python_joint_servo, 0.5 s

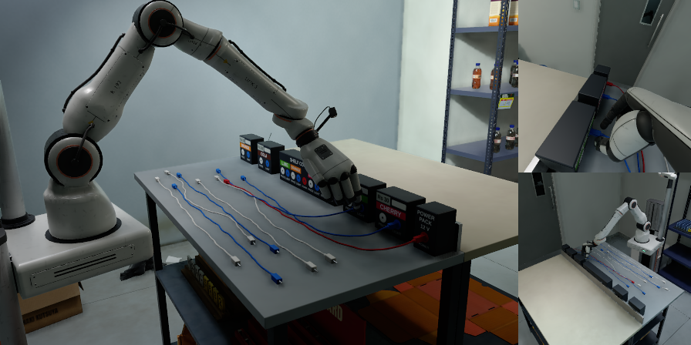R joints 13 32 99 -70 53 127, 685 -274 61, 38 -7 -92, -27 -96 -4, 7, tips 21 46 176, 22 88 178, 9 62 102, -14 58 91, -31 56 82. Torso joints 528. Base. Camera -206 -1062 492, 57 77 -28, 80 -61 -4
arm.servo_j([0.222, 0.555, 1.723, -1.213, 0.917, 2.210])
arm.gripper.move(0.007)
arm.move_thumb(0.021, 0.046, 0.176)
arm.move_index(0.022, 0.088, 0.178)
arm.move_middle(0.009, 0.062, 0.102)
arm.move_ring(-0.014, 0.058, 0.091)
arm.move_little(-0.031, 0.056, 0.082)
torso.move(0.528)
base.move(0.000, 0.000, 0.000)

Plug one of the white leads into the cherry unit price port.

arm.servo_j([0.207, 0.512, 1.683, -1.173, 1.215, 2.227])
arm.move_index(0.022, 0.087, 0.178)
arm.move_middle(0.009, 0.062, 0.105)
arm.move_ring(-0.014, 0.057, 0.093)
arm.move_little(-0.030, 0.056, 0.085)
